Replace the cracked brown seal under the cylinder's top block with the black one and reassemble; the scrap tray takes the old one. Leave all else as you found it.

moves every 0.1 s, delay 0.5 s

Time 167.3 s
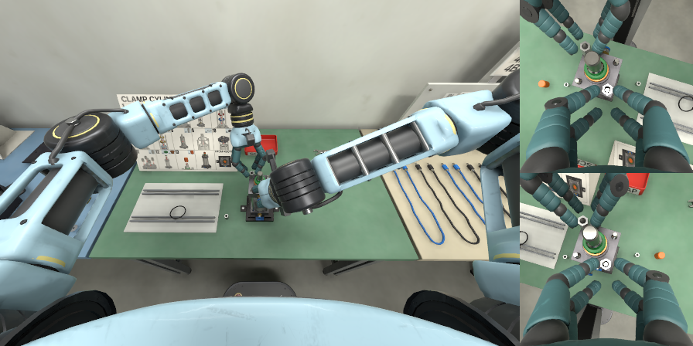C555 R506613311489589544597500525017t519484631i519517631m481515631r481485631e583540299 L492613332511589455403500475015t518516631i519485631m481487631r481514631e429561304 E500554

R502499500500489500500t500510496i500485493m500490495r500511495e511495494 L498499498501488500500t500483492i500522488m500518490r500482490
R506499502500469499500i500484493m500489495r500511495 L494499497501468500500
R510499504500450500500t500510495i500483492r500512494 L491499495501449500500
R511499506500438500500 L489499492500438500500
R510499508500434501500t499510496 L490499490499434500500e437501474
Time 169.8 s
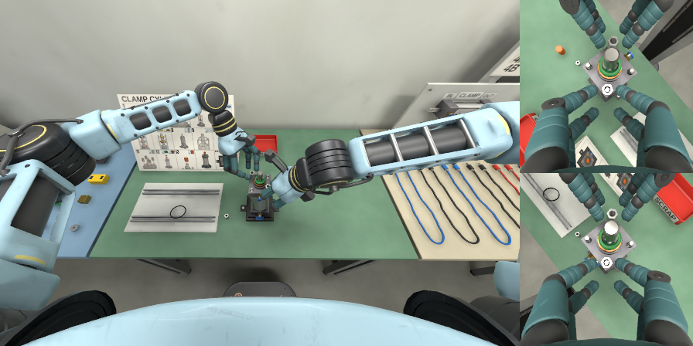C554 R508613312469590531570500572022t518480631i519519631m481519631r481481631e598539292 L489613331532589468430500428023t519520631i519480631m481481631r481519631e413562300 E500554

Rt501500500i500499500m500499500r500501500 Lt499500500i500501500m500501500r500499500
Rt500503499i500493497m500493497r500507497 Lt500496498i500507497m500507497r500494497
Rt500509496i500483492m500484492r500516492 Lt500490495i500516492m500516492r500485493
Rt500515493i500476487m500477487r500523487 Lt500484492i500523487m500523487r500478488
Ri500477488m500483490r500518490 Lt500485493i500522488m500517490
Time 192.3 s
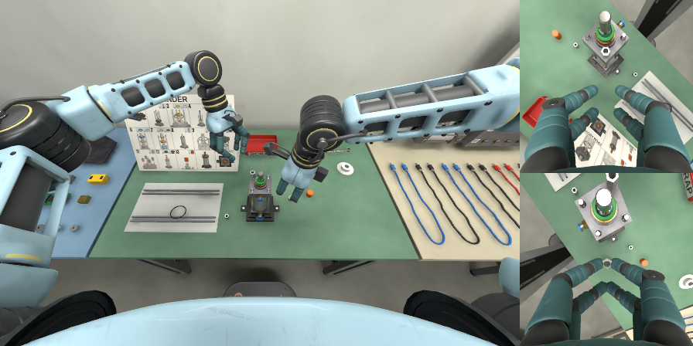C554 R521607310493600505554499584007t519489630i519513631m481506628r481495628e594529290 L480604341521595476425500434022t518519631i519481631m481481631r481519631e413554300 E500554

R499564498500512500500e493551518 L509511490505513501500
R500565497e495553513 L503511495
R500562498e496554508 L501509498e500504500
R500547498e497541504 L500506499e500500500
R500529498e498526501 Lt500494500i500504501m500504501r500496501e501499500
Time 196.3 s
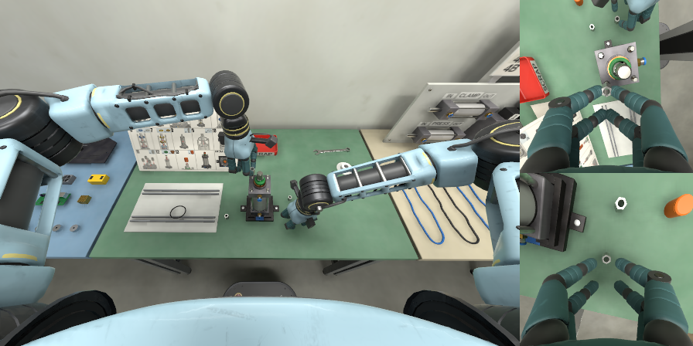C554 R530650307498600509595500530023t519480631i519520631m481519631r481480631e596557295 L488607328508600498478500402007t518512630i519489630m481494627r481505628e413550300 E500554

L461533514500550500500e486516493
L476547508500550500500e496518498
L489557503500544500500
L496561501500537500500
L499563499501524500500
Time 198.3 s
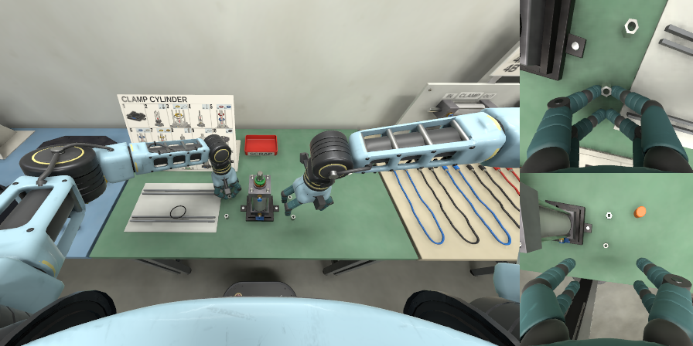C554 R529617307499600506599500515081t519451631i519548631m481549631r481452631e601543289 L468656336502600491405500470010t518513631i519486631m481493628r481507628e411572297 E500554

R436499528 Lm500496501r500503501
R439512526 L500498499i500499500r500502501
R455532518500501501500e452513521 L500489498
R473547510 L500476498
R489542503 L498457498501503501500
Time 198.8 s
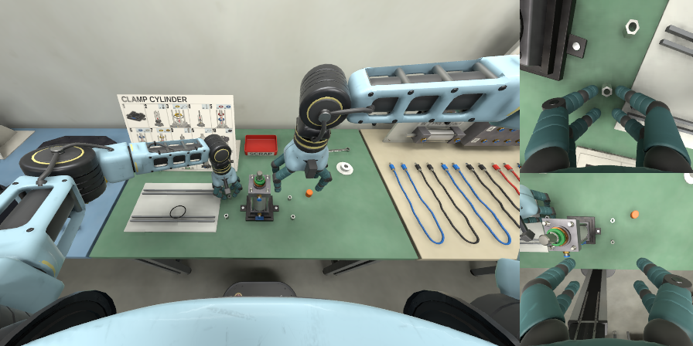C554 R519596312501600501600499502081t519451631i519549631m481549631r481452631e594532291 L468656336502600491405500470022t518519631i519481631m481484630r481517630e411572297 E500554

L494445496502507501500
R500509499 L476454488502510501500e472476488
L456473480502511501500e459481476
L441493474502511501500e451488465
L434505471502511501500e451494458
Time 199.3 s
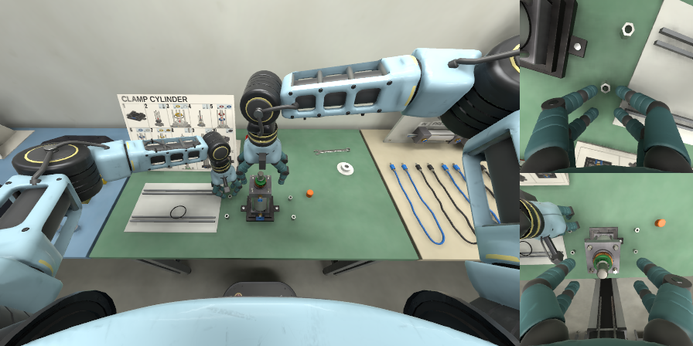C555 R500606320501600499600499499082t519451631i519549631m481549631r481452631e573534301 L469651336502600492405500470023t518520631i519480631m481481631r481519631e411571296 E500554

L432511470502511501500e454497453
L432513470502511501500e458498449
L433514469502511501500e462499445
L437513471502510501500e468498446
L455509478501507501500e480498462
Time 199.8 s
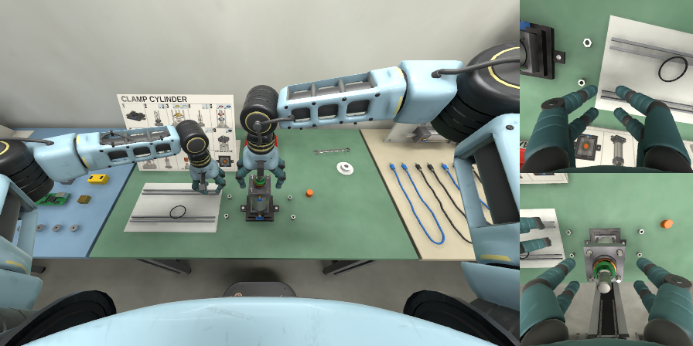C554 R499609320500600500600500499082t519451631i519549631m481549631r481452631e571537302 L454638330501600496401500484023t518520631i519480631m481481631r481519631e397562290 E500554

hold
L492501496
hold
L500499499500500500500
L501499499
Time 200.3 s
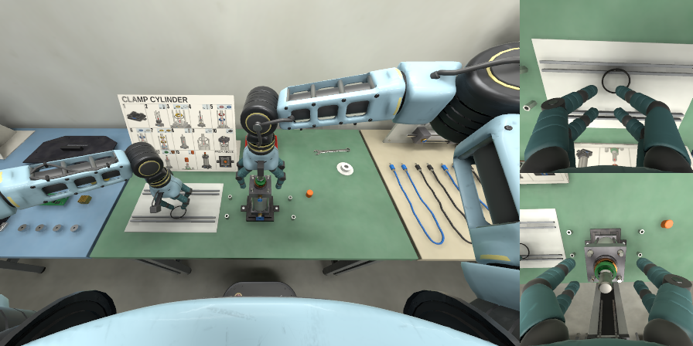C554 R499610321500600500600500499082t519451631i519549631m481549631r481452631e572537303 L427644318500600499400500499023t518520631i519480631m481481631r481519631e380562268 E500554

hold
hold
hold
hold
hold
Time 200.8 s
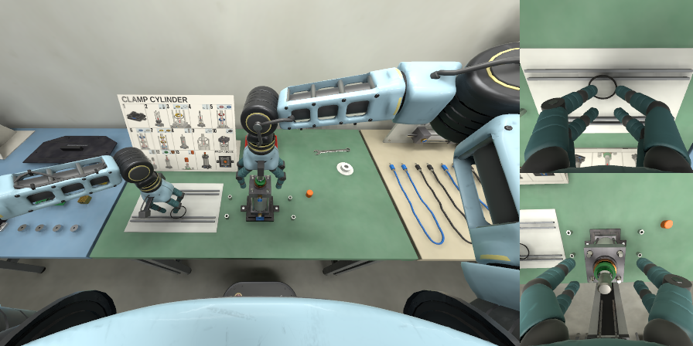C554 R499610321500600500600500499082t519451631i519549631m481549631r481452631e572537302 L423645316500600499400500501023t518520631i519480631m481481631r481519631e377561262 E500554

hold
R502500499 L501499499
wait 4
R501512500
R500523502 L501499499
R500526502
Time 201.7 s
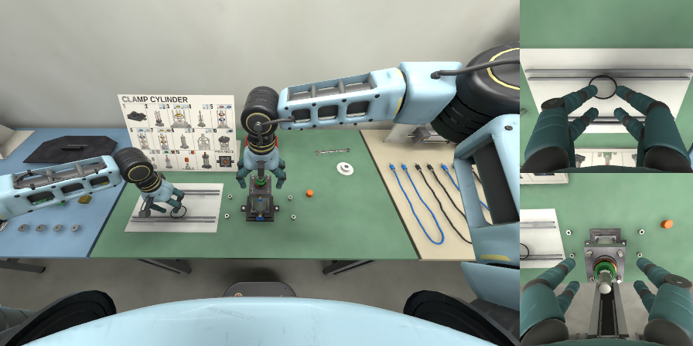C554 R500610321500600500600500499082t519451631i519549631m481549631r481452631e572537303 L423645317500600499400500501023t518520631i519480631m481481631r481519631e377561263 E500554

R500521501
R501512500
hold
hold
Rt500507500i500494500m500494500r500506500
Rt500513500i500488500m500488500r500512500
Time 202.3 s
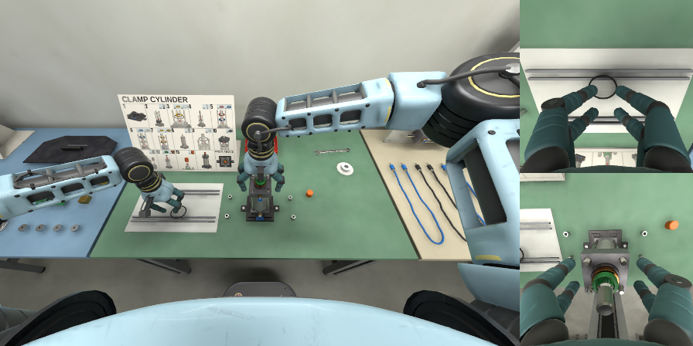C554 R499617322500600500600500499082t519451631i519549631m481549631r481452631e571540303 L423645317500600499400500501023t518520631i519480631m481481631r481519631e377561263 E500554

R501500499t500513500i500488500m500488500r500512500
Rt500502500i500494500m500493500r500506500
Rt500508499i500488499m500488499r500512499
Rt500521496i500469493m500470493r500531493
Rt500533491i500454483m500454484r500547483
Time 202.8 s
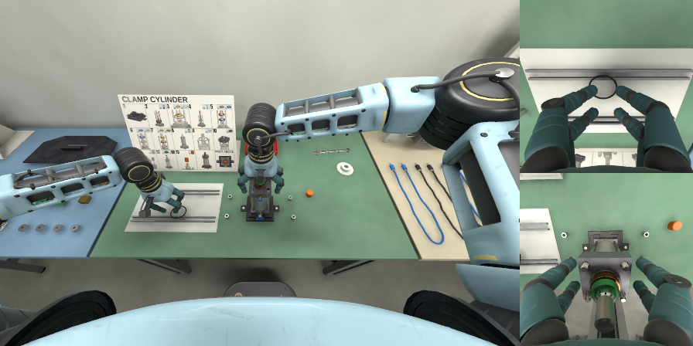C554 R499619322500600500600500499075t519455631i519546631m481546631r481454631e571542304 L423645317500600499400500501023t518520631i519480631m481481631r481519631e377561263 E500554

Ri500453482m500454483r500547482
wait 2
R502495499
R502492499
R501488499
R501486498
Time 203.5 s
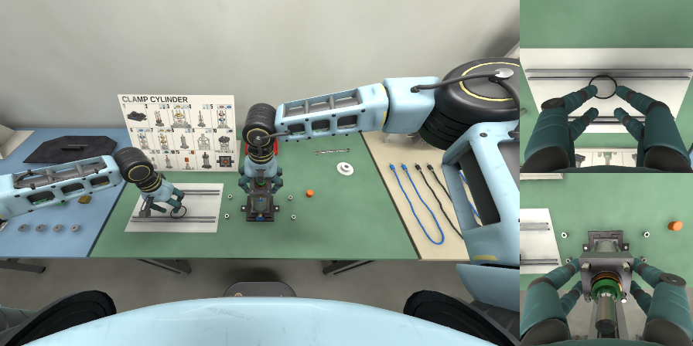C554 R499619322500600500600500499058t519463630i519537631m481537631r481463631e571542304 L423645317500600499400500501023t518520631i519480631m481481631r481519631e377561263 E500554

R501486498
R501485499
R501480499
R501474499
R501471499
R502470499
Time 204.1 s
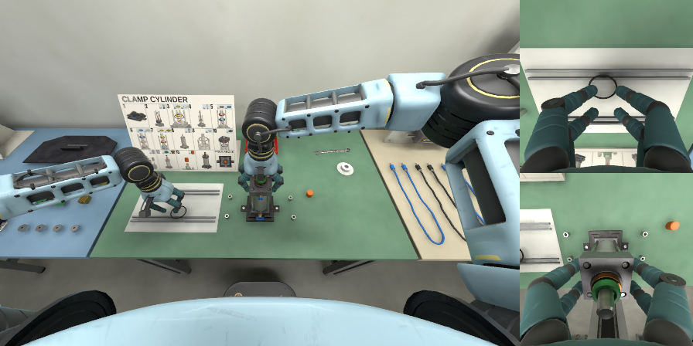C554 R499616321500600500600500499058t519463630i519537631m481537631r481463631e571540303 L423645317500600499400500501023t518520631i519480631m481481631r481519631e377561262 E500554

R501470499
R501469499
R501469498
R501471498
R501479498
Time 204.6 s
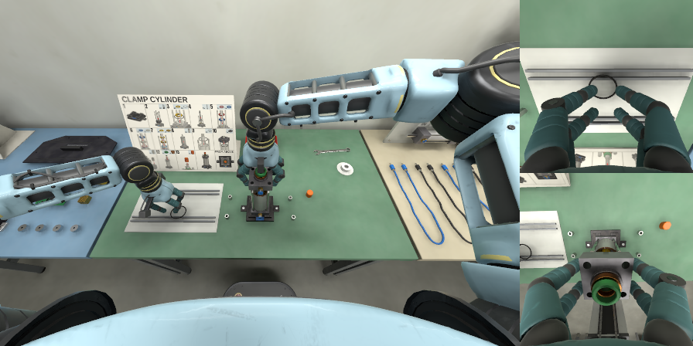C554 R499607322500600500600500499058t519463630i519537631m481537631r481463631e572537302 L423645317500600499400500501023t518520631i519480631m481481631r481519631e377561262 E500554

hold
hold
hold
hold
hold
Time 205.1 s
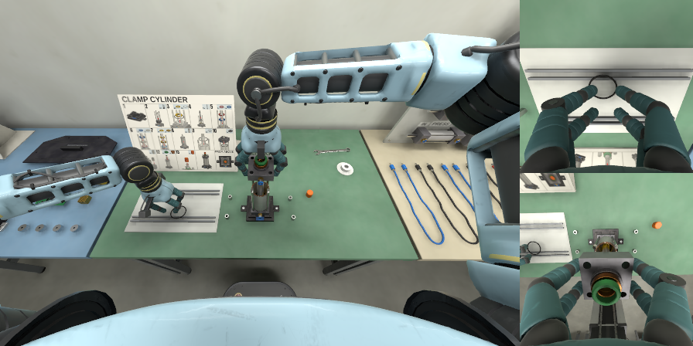C554 R499595322500600500600500499058t519463630i519537631m481537631r481463631e573532301 L423645317500600499400500501023t518520631i519480631m481481631r481519631e377561262 E500554

hold
R527498495e523497492
R553497491
R574497487
R581500485
R579511485
R572525487e557520463
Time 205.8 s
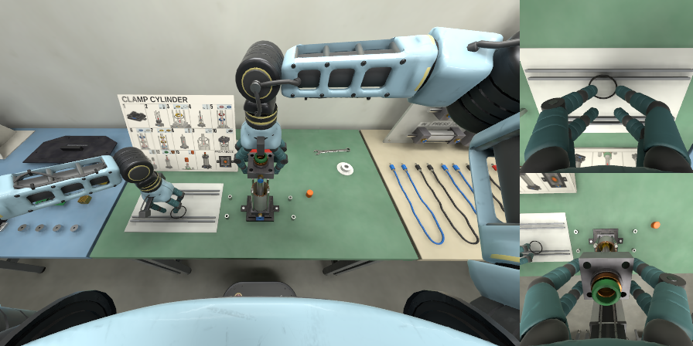C554 R499593321500600500600500499058t519463630i519537631m481537631r481463631e573532300 L423645317500600499400500501023t518520631i519480631m481481631r481519631e377561262 E500554

R559544489e543525470
R547558491e532528477
R536569492e521529486
R529574493
R524576493
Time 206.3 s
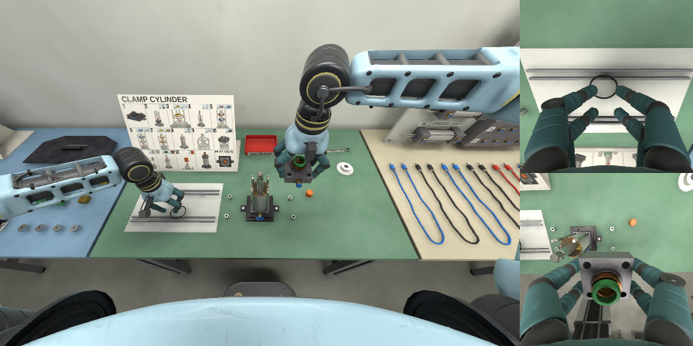C554 R525594318499600501600501499058t519463630i519537631m481537631r481463631e597533290 L423645317500600499400500501023t518520631i519480631m481481631r481519631e377561263 E500554

R520577494
R515578495
R510575496e491527513
R505557497
R502535497
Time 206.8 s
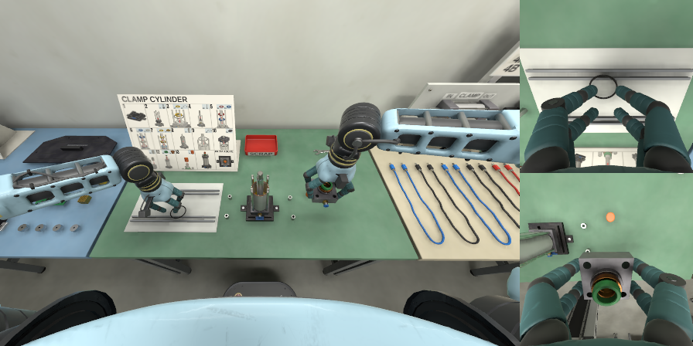C554 R544614315500600500600500499058t519463630i519537631m481537631r481463631e611544281 L423645317500600499400500501023t518520631i519480631m481481631r481519631e377561263 E500554

R501518498
R500511498t500524495i500464489m500464489r500536489
Rt500508499i500487498m500487498r500513498
R500503499t500499500i500501500m500501500r500499500
Rt500497500i500503500m500503500r500497500
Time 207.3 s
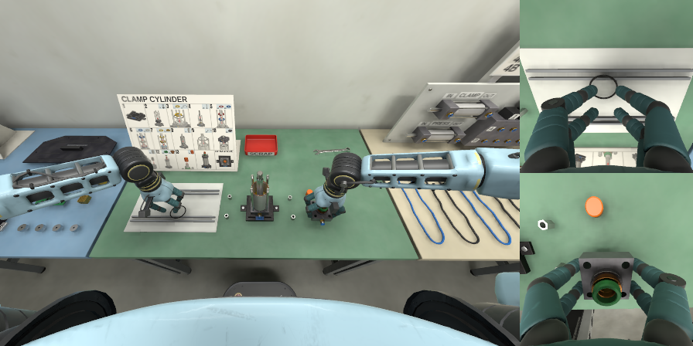C554 R550648314500600499600500499058t519463630i519537631m481537631r481463631e609556284 L423644317500600499400500501023t518520631i519480631m481481631r481519631e377561262 E500554

Rt500495500i500504500m500505500r500495500
Rt500488500i500511500m500511500r500488500
Rt500490501r500491500
Rt499495501i500506500m500506500
hold
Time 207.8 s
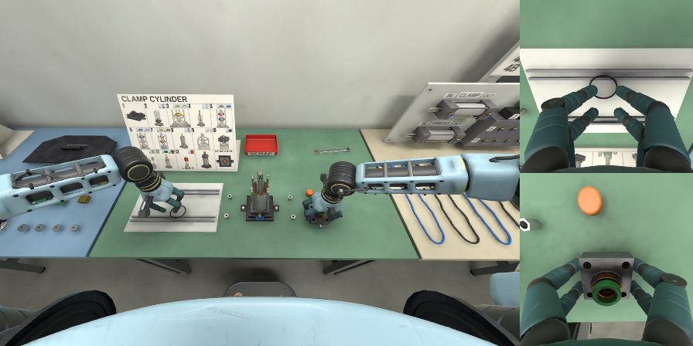C554 R550654314500600500600500499061t519462630i519539631m481539631r481462631e608558285 L423644317500600499400500501023t518520631i519480631m481481631r481519631e377561263 E500554

hold
hold
hold
hold
hold
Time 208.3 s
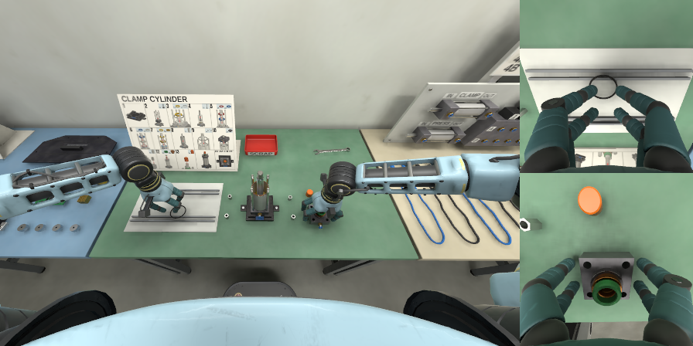C554 R551654314500600500600500499082t518451631i519549631m481549631r481451631e608558285 L423644317500600499400500501023t518520631i519480631m481481631r481519631e377561263 E500554

hold
R499499499
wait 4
R501488499
R500475499500499500500t500506500i500494500m500494500r500506500
R498455500500494500500t500512500i500488500m500488500r500512500
R496440500500488500500t500511500i500488500m500488500r500512500
R494430500500483500500t500508500i500487500m500487500r500513500
R493426499500480500500t500503500i500496500m500496500r500504500e506472489
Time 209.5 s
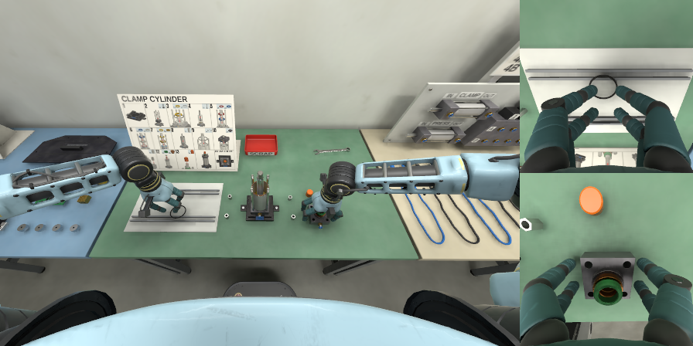C554 R550654314500600500600500499082t518451631i519549631m481549631r481451631e608558285 L423644317500600499400500501023t518520631i519480631m481481631r481519631e377561263 E500554

R493425499500479499500t500511499i500484498m500484498r500516498e502471492
R493425500499479499500t501500500i500502500m500502500r500498500e500472494
R493425500499480499500t500497500m500504500r500496500e498474495
R489427501499480500500e494474499
R475439502499480500500t500498500
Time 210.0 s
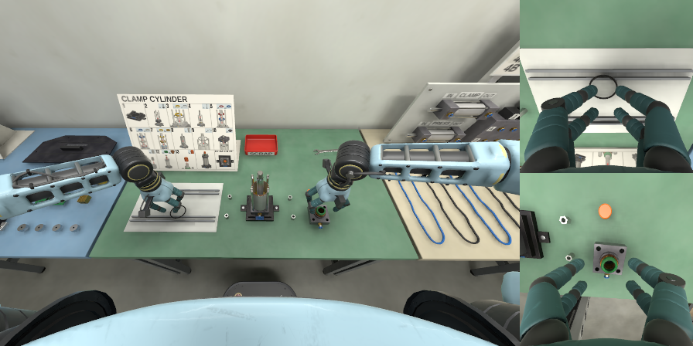C554 R549633314500600501599500512056t518463631i519535631m481535631r481465631e612552281 L423644317500600499400500501023t518520631i519480631m481481631r481519631e377561263 E500554

R458455505499479500500
R442473508499479500500
R431487511499480500500
R426496511500481500500e438488542
R425500510500484501500e434492537
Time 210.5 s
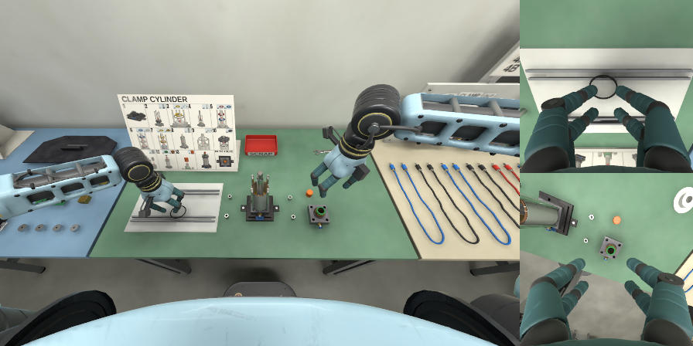C554 R545603315500600501592499540056t518464631i519536631m481536631r481464631e612541277 L423645317500600499400500501023t518520631i519480631m481481631r481519631e377561263 E500554

R428507509501489501500e434497531
R434516508
R453536506
R474551503
R490544501
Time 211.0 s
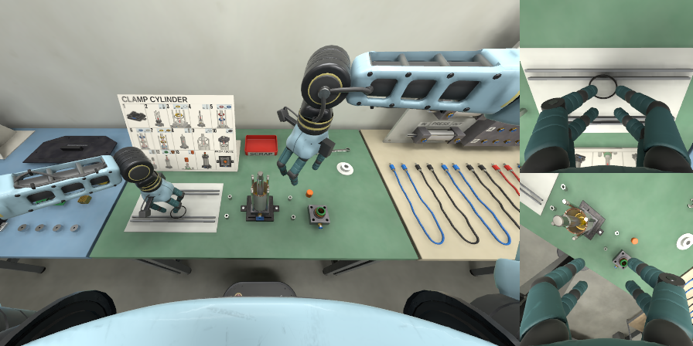C554 R521594319501600500577499564056t519464631i519536631m481536631r481464631e595533291 L423645317500600499400500501023t518520631i519480631m481481631r481519631e377561263 E500554

R498526499
hold
hold
hold
hold
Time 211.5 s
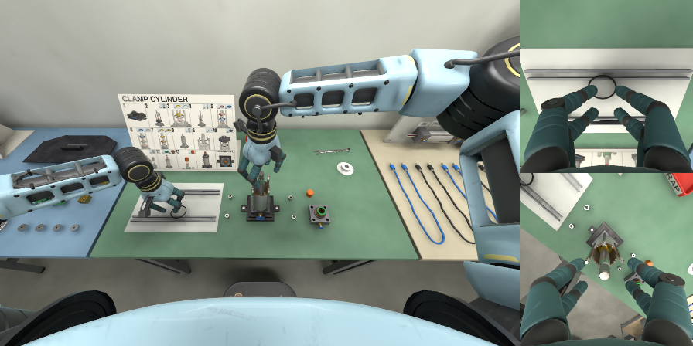C554 R500605322502600500572499570056t519464631i519536631m481536631r481464631e573535302 L423645317500600499400500501023t518520631i519480631m481481631r481519631e378561263 E500554

hold
hold
hold
hold
hold
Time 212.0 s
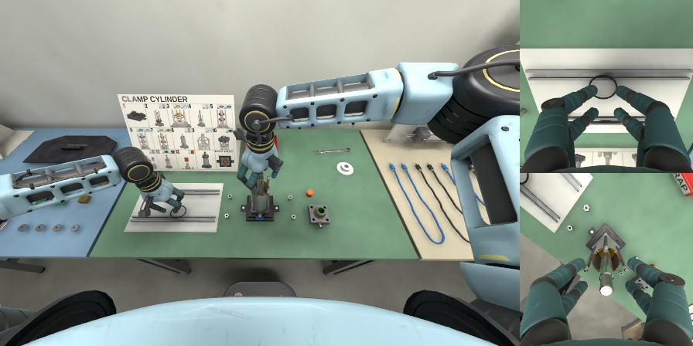C554 R499610322501600501572499570056t519464631i519536631m481536631r481464631e572538303 L423645317500600499400500501023t518520631i519480631m481481631r481519631e377561263 E500554

R501509499
R501518499
R501525499
R501526499
R501521499
R501516498
R501510498
R501506498
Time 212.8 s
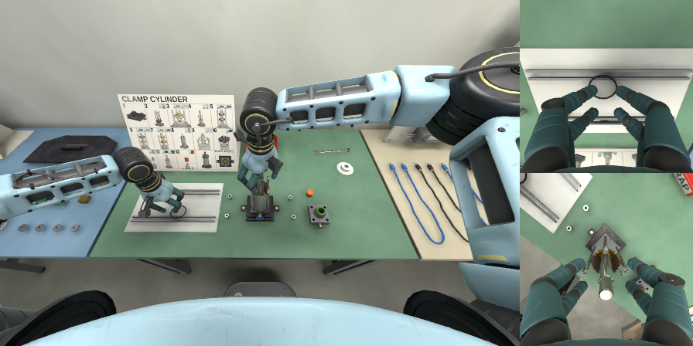C554 R499612322500600501572499570056t519464631i519536631m481536631r481464631e571539303 L423645317500600499400500501023t518520631i519480631m481481631r481519631e377561263 E500554

R501503499
hold
hold
hold
hold
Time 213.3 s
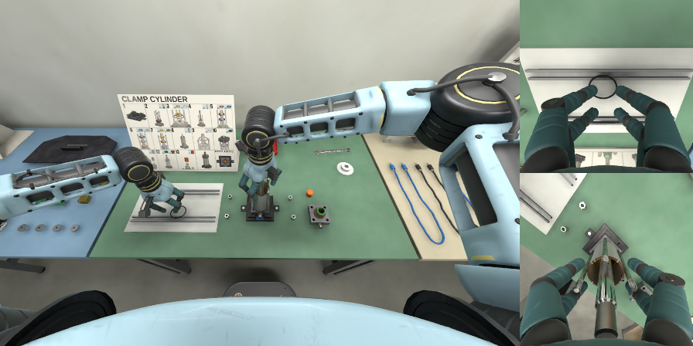C554 R499620322501600500572499570056t519464631i519536631m481536631r481464631e570543304 L423645317500600499400500501023t518520631i519480631m481481631r481519631e377561262 E500554

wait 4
R502500498
R502501498t500505500i500495500m500495500r500505500
hold
Rt500505500i500495500m500495500r500505500
Rt500505500i500495500m500495500r500505500
Rt500501500i500499500m500499500r500501500
Rt500504499i500493499m500494499r500507499
R501499499t500505499i500492499m500492499r500508499
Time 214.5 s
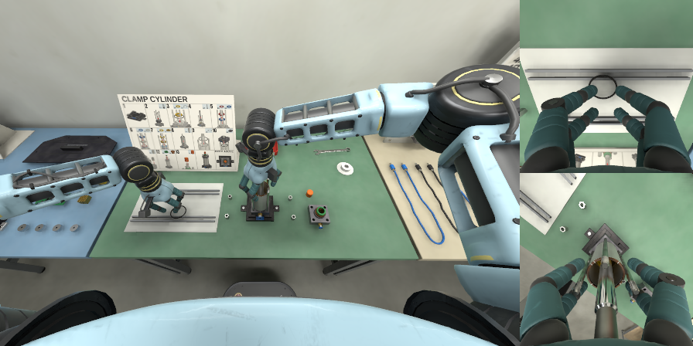C554 R499622322500600501572499570055t519465631i519536631m481536631r481464631e570544304 L423645317500600499400500501023t518520631i519480631m481481631r481519631e377561263 E500554

R501497499
R501495499
R501493499
R501492499
R501489498
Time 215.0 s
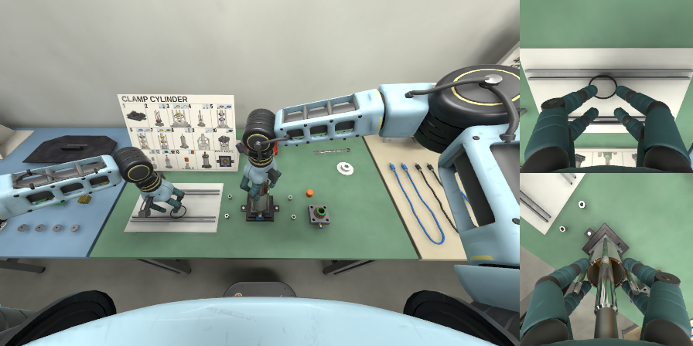C554 R499622322500600501572499570043t519471631i519530631m481530631r481470631e570544304 L423645317500600499400500501023t518520631i519480631m481481631r481519631e377561263 E500554

R501486498e500491498
R501483499
R501482499
R501482499
R501481499
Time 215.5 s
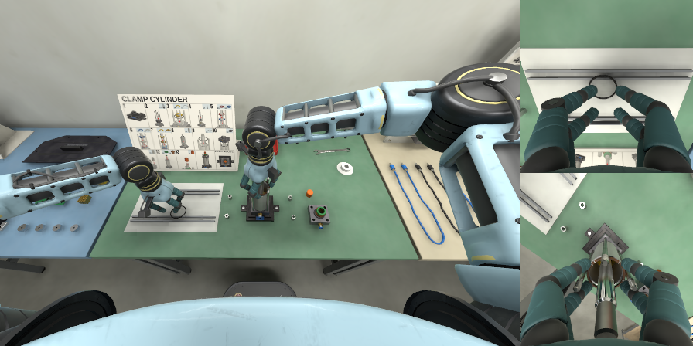C554 R499620322500600501572499570039t519472631i519528631m481528631r481472631e571543304 L423645317500600499400500501023t518520631i519480631m481481631r481519631e377561263 E500554

R501475499
R501468499
R501463499
R501462498499500500500
R501472499
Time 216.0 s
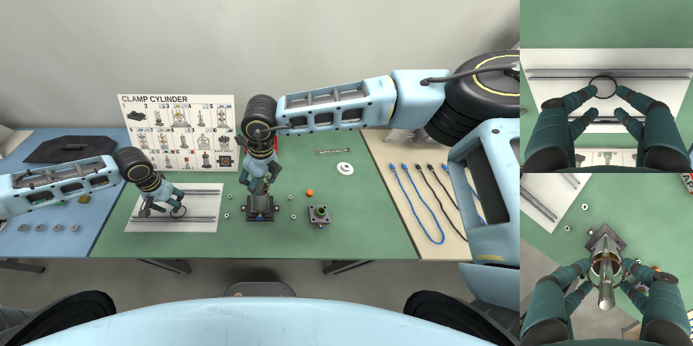C554 R499613322500600501572499570039t519472631i519528631m481528631r481472631e571539303 L423645317500600499400500501023t518520631i519480631m481481631r481519631e377561263 E500554

hold
hold
hold
hold
hold
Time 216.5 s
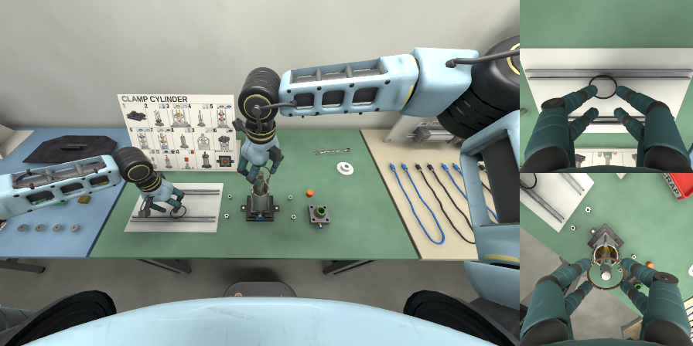C554 R499601321500600501572499570039t519472631i519528631m481528631r481472631e573534301 L423645317500600499400500501023t518520631i519480631m481481631r481519631e377561263 E500554

Lt500502501i500498501m500497501r500503501
Lt500513504i500487504m500486504r500514504
Lt500530504i500470504m500470504r500530504
Lt500539500i500460500m500461500r500540500
Lt500532497i500466497m500466497r500534497
Lt501518496i500479496r500521496
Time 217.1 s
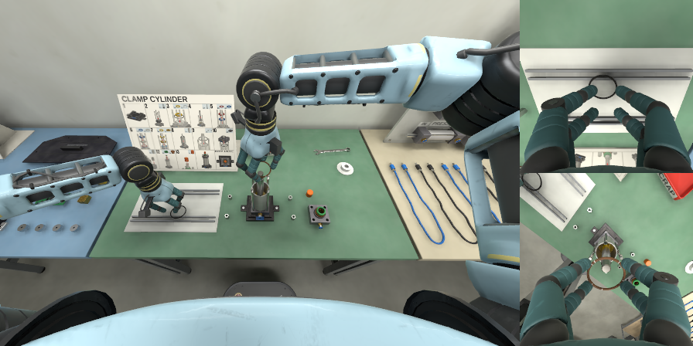C554 R499597322500600500572500570039t519472631i519528631m481528631r481472631e573533301 L423645317500600499400500501023t518520631i519480631m481481631r481519631e377561263 E500554

Lr500510497
Lt500502499
hold
B504500500
B514500500
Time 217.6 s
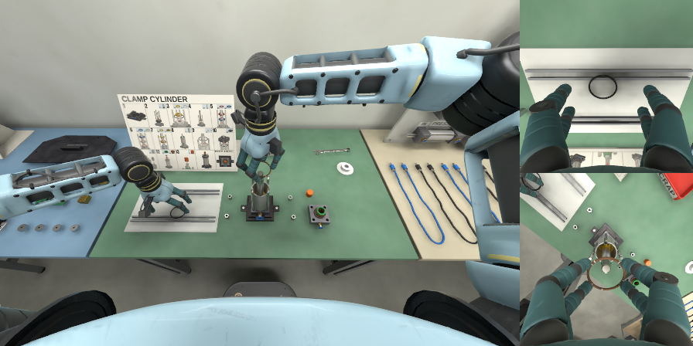C554 R499597322500600500572500570039t519472631i519528631m481528631r481472631e573533301 L423645317500600499400500501105t518562633i519440633m481440633r481560633e377561263 E500554

R501500500 B525500500
B531500500
B530500500
B520500500
hold
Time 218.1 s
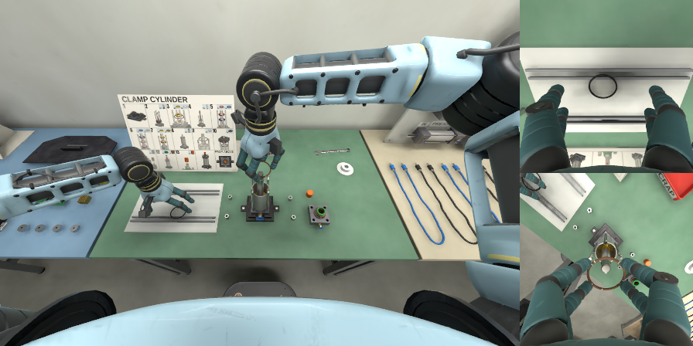C554 R499597322500600500572500570039t519472631i519528631m481528631r481472631e573533302 L423644317500600500400500501112t518566631i519435631m481434631r481566631e377561263 E500554

hold
hold
hold
hold
hold
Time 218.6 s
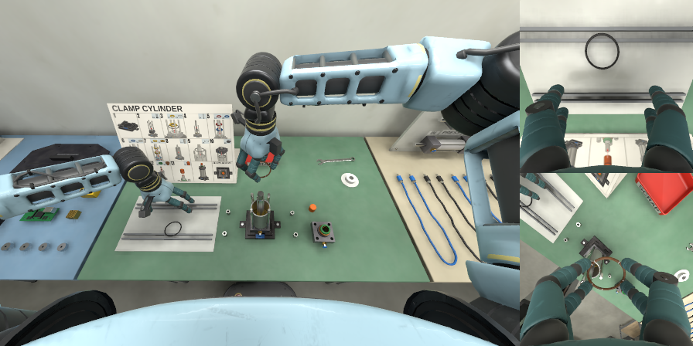C555 R499598320500600499572500569039t519472631i519528631m481528631r481472631e573533297 L423645315500600499400500501112t518566631i519435631m481434631r481566631e377561259 E500554

hold
hold
hold
hold
hold
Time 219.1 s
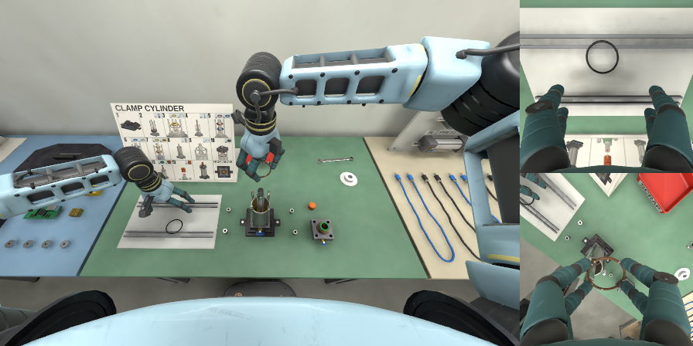C554 R499597322500600500572500570039t519472631i519528631m481528631r481472631e572533301 L423645317500600499400500501112t518566631i519435631m481434631r481566631e377561263 E500554

hold
hold
R503499523504505504500 L501499485t500490500i500510500m500510500r500489500
R504500547509509508500 L502500470t500488500i500511500m500512500r500488500
R506503567512513510500 L503500460t500489499i500511499r500490499
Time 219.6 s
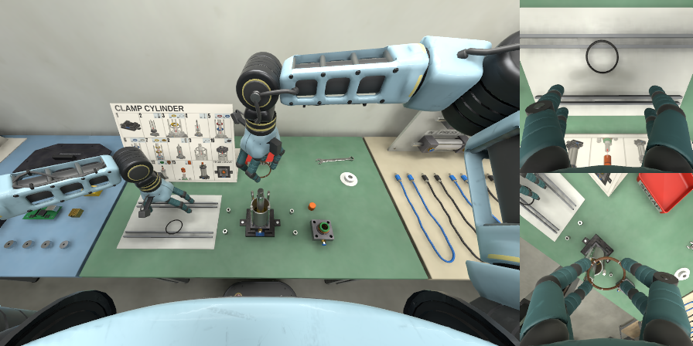C554 R499597322500600500572500570039t519472631i519528631m481528631r481472631e573533301 L423644317500600500400500501112t518566631i519435631m481434631r481566631e377561263 E500554

R506509573514514511500 L503500459501501500500t500490499i500510499m500509499r500490499
R506520571516515511500 L502500470t500489498i500511500m500510500r500490500
R506532567517515510500 Lt500488491i500512494m500510497r500488495
R506545559517515509500e496523506 L501500493t500484485i500512488m500511491r500488489
R505555553517515509500 Lt500492490i500515484m500514485r500484484
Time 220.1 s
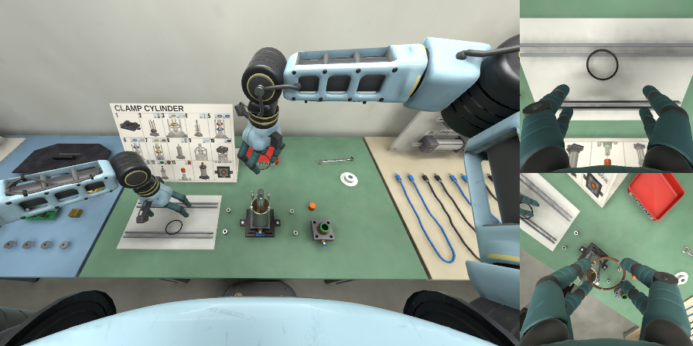C554 R499597331496600505576500565039t519472631i519528631m481528631r481472631e573534301 L423645312500600500400500501096t518555632i519443632m481444632r481556632e376561260 E500554

R504560547518515508500 Lt500495493i500505492m500508489r500495492
R504562544518514508500 Lt500496496i500505494m500505493r500495494
R504563544514510506500 Lt500498498i500501498m500503496
R504560541509506504500 Lt500497499i500506498m500504499r500495498
R503543530 Lt500499499i500502498m500503497r500497497
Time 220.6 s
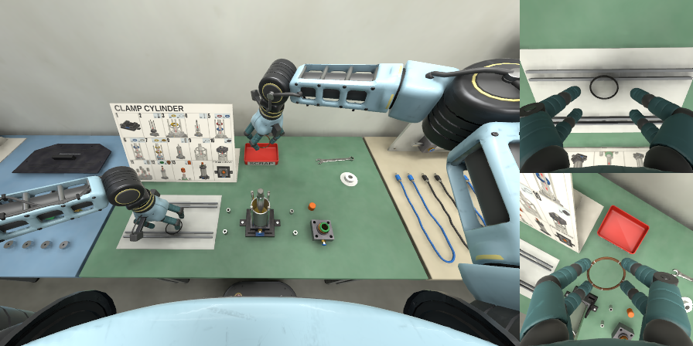C554 R501609359485595527588500548039t519472631i519528631m481528631r481472631e573542304 L424645303500600501400500502058t518535620i519461624m481459627r481540625e374561252 E500554

Lt500496498i500506498m500505498r500495498
Lt500501500i500499500m500499500r500501500
Lt500501500i500499499m500500499r500501499
R501500498501500500500
hold
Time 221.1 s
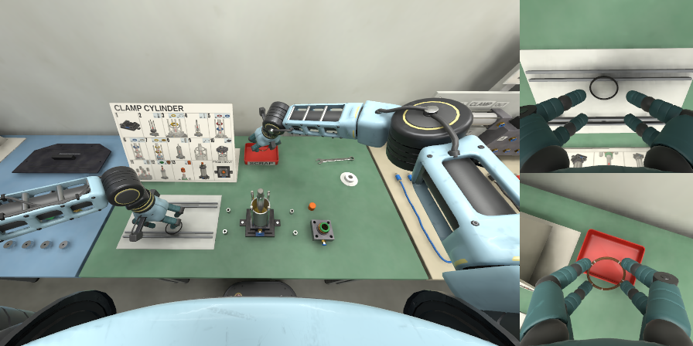C554 R501633379483588545594501534039t519472631i519528631m481528631r481472631e566556306 L423645302500600500400500502045t518531615i519469616m481468617r481531616e374561252 E500554

hold
R501500499
hold
hold
hold
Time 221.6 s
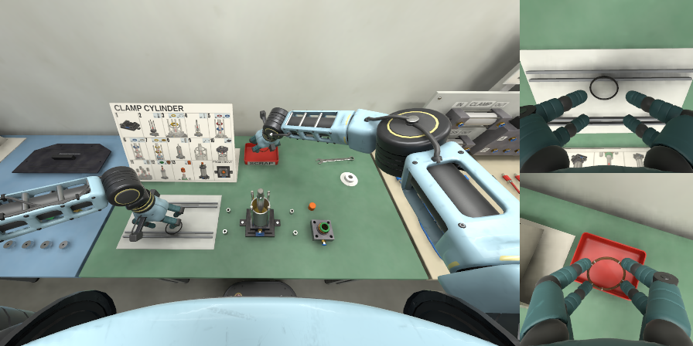C554 R502637381483587547594500533039t519472631i519528631m481528631r481472631e563561306 L424645302500600500400500502044t518530614i519470614m481470615r481530614e374561252 E500554

R497510505500507500500
R494522510500515500500
R494532509500520500500
R496535505501521500500
R499528501501516500500
R501520499
R502512498
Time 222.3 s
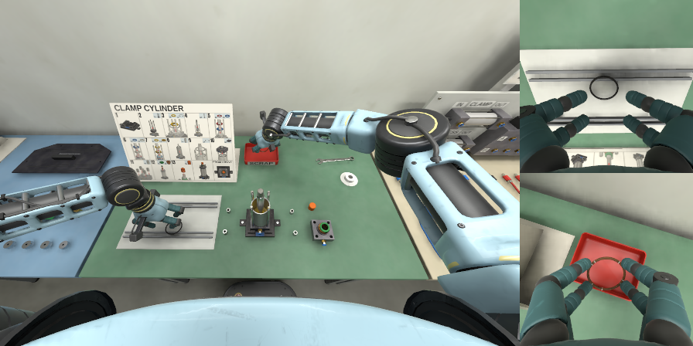C554 R501638382484587547595500532039t519472631i519528631m481528631r481472631e562561306 L424645302500600500400500502044t518530614i519470614m481470615r481530614e374561252 E500554

R502509498t500502500i500496499m500496499r500505499 L502499499
R501506498t500501500i500499500m500499500r500502500
Rt500499500i500501500m500501500r500499500
Rt500497500i500503500m500503500r500497500
Rt500495500i500505500m500505500r500495500
